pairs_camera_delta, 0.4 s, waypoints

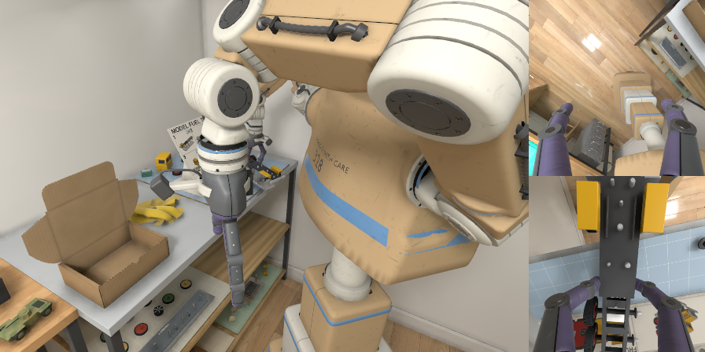R -41 -50 1368, -3 89 46, -68 32 -66, 38, tips 0 -29 145, 0 26 146. L -54 116 452, -3 89 46, -29 -45 85, 126, tips 0 75 146, 0 -74 147. Base. Camera 690, 3 -89 -46

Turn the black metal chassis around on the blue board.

R: position x=-2 y=-3 z=-5 rotation rx=+0.6 ry=-23.0 rz=-11.8 grip=-15 thumb thumb_x=+0 thumb_y=+28 thumb_z=-11 index index_x=+0 index_y=-38 index_z=-18 | L: position x=+0 y=+0 z=+0 | base forward=+0 left=+0 turn_left=+0.0
